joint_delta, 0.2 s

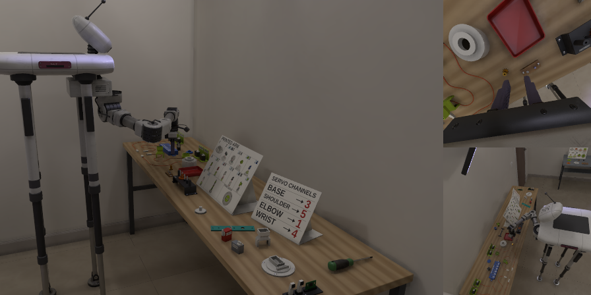R joints 73 82 -90 135 -96 96 -99, 579 -35 133, 0 -1 -100, -34 -94 1, 30. Torso joints 656. Base. Camera -107 -2041 741, 43 86 -27, 90 -44 3

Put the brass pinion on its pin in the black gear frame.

R447488473494473486549500 B500500500
